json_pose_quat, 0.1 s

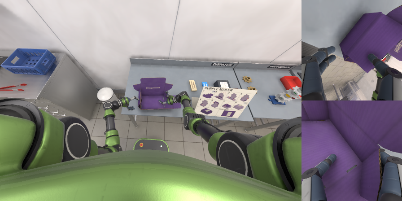R 594 -79 32, 53 68 -51, 85 -43 32, 76, tips 0 -47 145, 12 46 146, -12 46 147. L 462 169 114, 26 -59 -76, 62 -50 60, 79, tips 0 49 145, 12 -48 147, -12 -47 147. Base. Camera 93 5 944, 44 3 -90, 7 -100 0
{"right": {"position": [0.594, -0.079, 0.032], "rotation": [0.129, -0.697, -0.518, -0.479], "gripper": 0.076, "thumb": [0.000, -0.047, 0.145], "index": [0.012, 0.046, 0.146], "middle": [-0.012, 0.046, 0.147]}, "left": {"position": [0.462, 0.169, 0.114], "rotation": [0.344, 0.866, 0.363, 0.009], "gripper": 0.079, "thumb": [0.000, 0.049, 0.145], "index": [0.012, -0.048, 0.147], "middle": [-0.012, -0.047, 0.147]}, "base": [0.000, 0.000, 0.000]}

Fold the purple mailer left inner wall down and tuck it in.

{"right": {"position": [0.593, -0.080, 0.025], "rotation": [0.118, -0.696, -0.523, -0.478], "gripper": 0.077, "thumb": [0.000, -0.049, 0.146], "index": [0.012, 0.044, 0.146], "middle": [-0.012, 0.045, 0.147]}, "left": {"position": [0.465, 0.140, 0.108], "rotation": [0.345, 0.865, 0.363, 0.008], "gripper": 0.080}}
